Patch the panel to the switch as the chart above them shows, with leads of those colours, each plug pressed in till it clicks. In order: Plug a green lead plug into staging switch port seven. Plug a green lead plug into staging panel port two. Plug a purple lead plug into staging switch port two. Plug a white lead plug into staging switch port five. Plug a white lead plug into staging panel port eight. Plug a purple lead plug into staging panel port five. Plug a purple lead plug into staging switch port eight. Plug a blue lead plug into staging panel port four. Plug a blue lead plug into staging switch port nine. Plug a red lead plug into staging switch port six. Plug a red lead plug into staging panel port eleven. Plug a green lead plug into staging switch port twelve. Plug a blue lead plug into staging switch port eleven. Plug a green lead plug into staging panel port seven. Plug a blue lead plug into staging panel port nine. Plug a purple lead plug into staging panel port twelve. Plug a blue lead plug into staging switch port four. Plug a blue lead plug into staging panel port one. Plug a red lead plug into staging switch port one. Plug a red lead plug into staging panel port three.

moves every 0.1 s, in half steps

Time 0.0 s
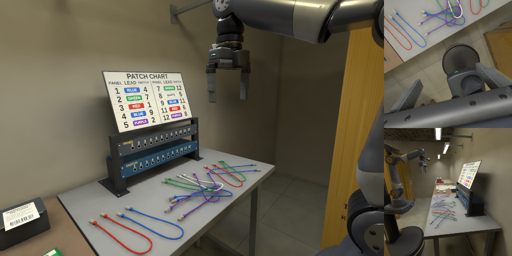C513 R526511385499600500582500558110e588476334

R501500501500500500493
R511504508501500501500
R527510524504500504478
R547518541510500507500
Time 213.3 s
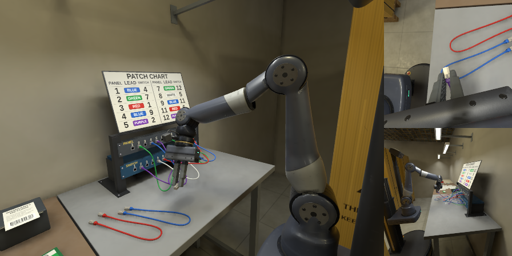C513 R486578398481588457410502544011e564495384

R514426551500540500500
R515428552500542500500
R517430556500546500500
R519442562500552500500
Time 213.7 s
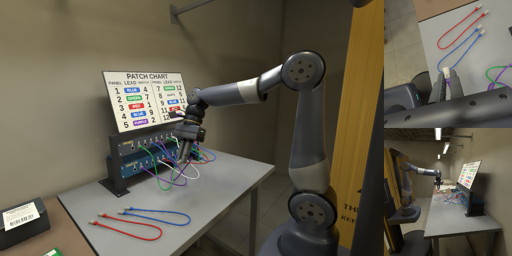C513 R489563410468588466430502571011e573494381

R522452567502556499500
R523460568502558499500
R523466568500560500500
R523468571500562500500
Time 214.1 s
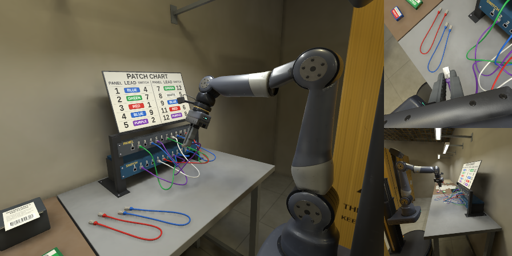C513 R494553424457588482467503594011e579493377

R523470571502562499500
R524476577502558499500
R524484587500554500500
R522494596500548500500
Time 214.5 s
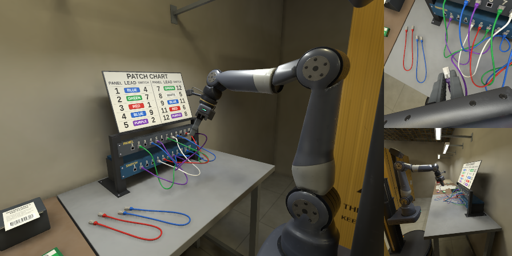C513 R499548442454589503511503599011e580493377

R520502592502540499500
R519506591502538499500
R518504593503538501500
R519506595501536502500
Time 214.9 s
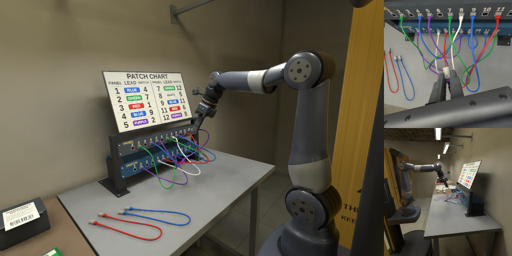C513 R503549462456588517540502592011e576494384

R518508596500534500500
R514514594502532499500
R509520590502528499500
R506526585500520500500
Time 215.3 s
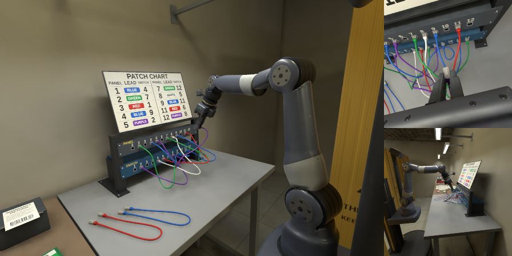C513 R505552483462589526561503580011e570496395

R501530585500516500500
R499532579503512501500
R495532568504508502500
R492530553505502504500
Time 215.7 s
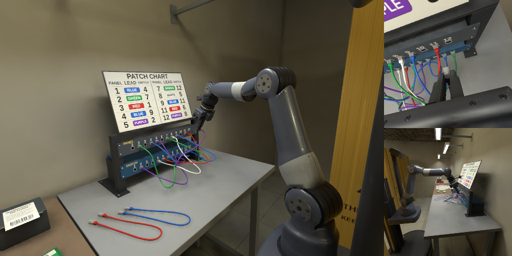C513 R505559500464588530568503573011e565502408

R488530544506496506500
R486528533507492507500
R485524524507490507500
R492514513
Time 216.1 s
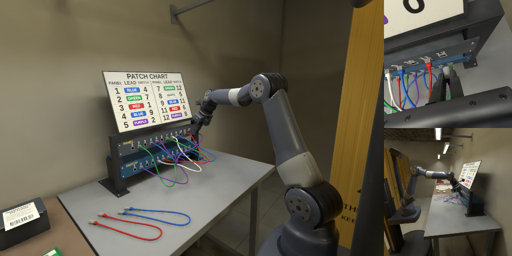C513 R501565508458585532564502577011e563505415

R499504503502498503500
hold
hold
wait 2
R499498498
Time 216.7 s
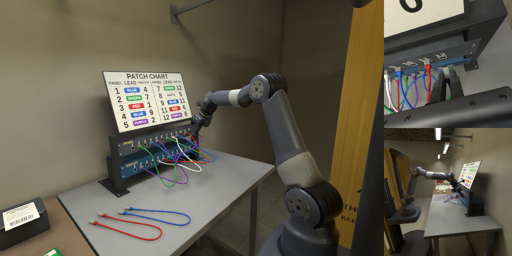C513 R501566509457584533564503577011e563505415

R498496497
R501498497
hold
hold
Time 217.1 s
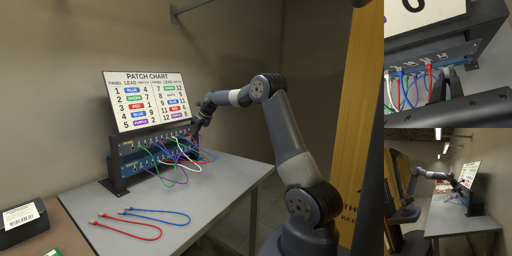C513 R501566509457584533564503577011e563505415

hold
R493494504505498504500
R485490510511496510500
R483492511
R488494510
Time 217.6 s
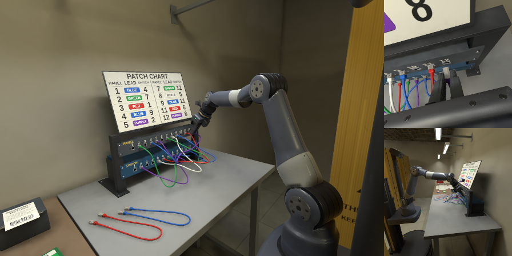C513 R498564510453580536562502578011e563505415

R491496508
R494498506501500502500
R497502502
R499506503
